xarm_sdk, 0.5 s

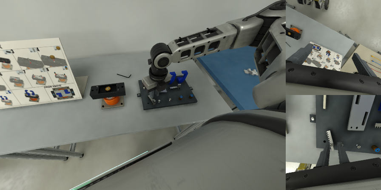R 340 -189 76, 0 0 -100, 10 -99 0, 22. L 325 392 495, 0 0 -100, 0 100 0, 110. Base. Head -23 54. Camera 107 -28 458, 54 -23 -81, -39 -92 0
right.set_servo_cartesian([339.8, -188.5, 75.5, -179.9, -0.2, 6.0])
right.set_gripper_position(171)
left.set_servo_cartesian([324.7, 392.4, 494.7, -180.0, 0.0, 179.9])
left.set_gripper_position(850)
base.move(0.0, 0.0, 0.0)
head.move(-23.0, 54.4)

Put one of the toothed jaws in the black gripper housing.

right.set_servo_cartesian([324.4, -184.4, 43.7, -179.9, -0.2, 5.5])
left.set_servo_cartesian([324.6, 392.5, 494.6, -180.0, 0.0, 179.9])
head.move(-22.8, 54.3)
